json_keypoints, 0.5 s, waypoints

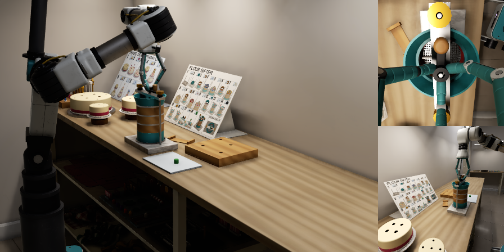R 457 157 247, 2 3 -100, -97 26 -1, 16, tips 0 -14 198, 12 7 198, -12 8 198. Base. Camera 4 -1943 674, 27 93 -26, 96 -28 0
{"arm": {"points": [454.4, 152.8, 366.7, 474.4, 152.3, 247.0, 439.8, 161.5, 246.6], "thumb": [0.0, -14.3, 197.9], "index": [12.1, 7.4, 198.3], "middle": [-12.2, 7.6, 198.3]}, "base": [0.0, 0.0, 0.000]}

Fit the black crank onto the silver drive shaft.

{"arm": {"points": [456.8, 153.4, 358.8, 467.2, 154.4, 238.8, 447.1, 159.7, 238.9], "thumb": [0.0, 2.2, 191.9], "index": [-11.8, -7.6, 186.4], "middle": [11.2, -4.6, 188.4]}, "base": [-0.3, 0.2, -0.001]}
